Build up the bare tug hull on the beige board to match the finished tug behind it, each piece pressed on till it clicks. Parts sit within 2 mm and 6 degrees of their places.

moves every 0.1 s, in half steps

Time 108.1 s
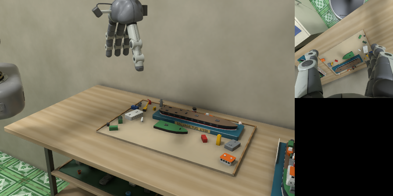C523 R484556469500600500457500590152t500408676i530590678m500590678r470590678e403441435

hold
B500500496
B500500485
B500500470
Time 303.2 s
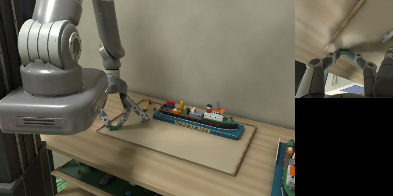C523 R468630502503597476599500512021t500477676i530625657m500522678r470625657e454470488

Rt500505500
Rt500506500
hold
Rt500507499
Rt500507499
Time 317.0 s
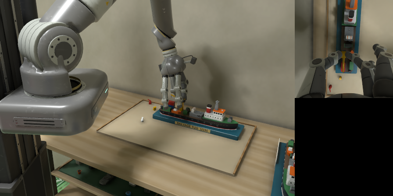C523 R536614529529594483450500413007t500483676i530595677m500513678r470595676e497478474

Rr500499500
R498504499
R498508499
R500512500
R500514500
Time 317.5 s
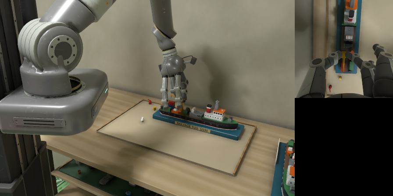C523 R536614529529594483450500413007t500483675i530595677m500514678r470594676e497478474

R498518499
R498518499
hold
hold
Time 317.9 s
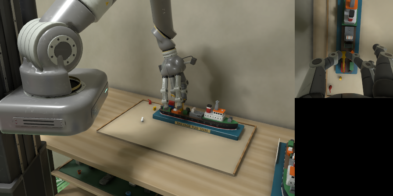C523 R536614529529594483450500414007t500483675i530595677m500514678r470594676e497479474

R498506499t500510496m500483493
R498498499t500499500m500499500
R498498499t500498500m500501500
Rt500497500m500502500
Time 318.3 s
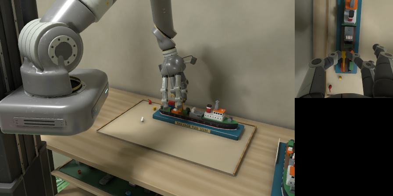C523 R536614529529594483450500413009t500482676i530595677m500515679r470594676e497478474

R500498500t500497500m500503500
R499494502t500494500i500509496m500507499r500509496
R498480503499502502500t500494500i500517491r500519489
R493466507501508503500t500497500i500521487r500520489
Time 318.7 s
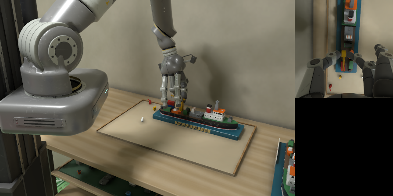C523 R536612529528594482449499414020t500477676i530603673m500520678r470601673e497477473

R473460530504526508500t500499500i500517488m500502500r500519488
R450466556507548514500i500513490r500514490
R437482573510560517500i500509492r500509493
R432498577513566516500i500506495
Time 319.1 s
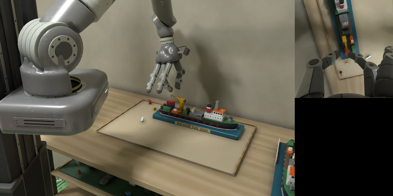C523 R526605540514597481425498434024t500475676i530622660m500522678r470621660e496479476

R430512576516568516500r500503497
R431524574517566514500i500505496
R434542569517560511500i500503497
R443554560517552507500
